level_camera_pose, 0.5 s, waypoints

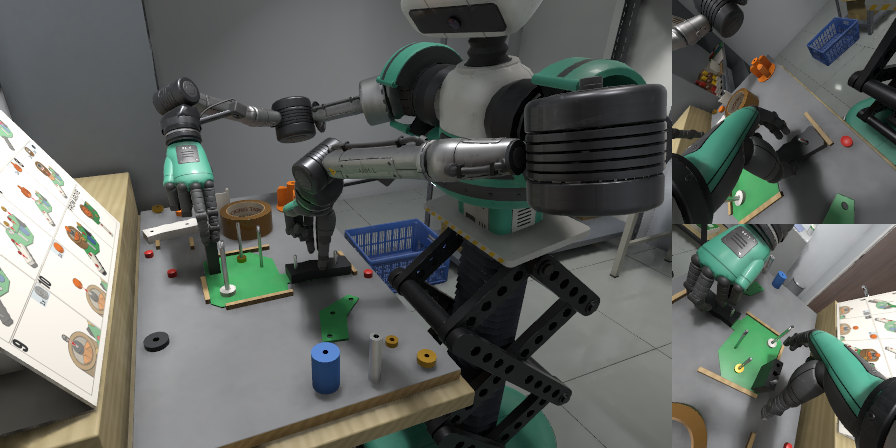R -228 326 692, 0 100 1, 35 1 -94, 96, tips 15 -12 123, 23 106 124, 6 106 125, -10 41 66, -22 39 59. L -33 379 669, -1 100 0, 23 0 -97, 43, tips 15 -18 124, 24 -76 125, 7 -76 126, -10 -40 66, -22 -39 60. Base. Camera 440, 0 43 90, 100 1 0
R443582423500600501535501406096t500500500i500500500m500500500r500500500l500500500 L492595417499600500523500403043t500500500i500500500m500500500r500500500l500500500 B500500500

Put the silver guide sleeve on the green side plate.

Ri500500501m500501500 L492595417499600500523500403068t500529499i492471499m499532456
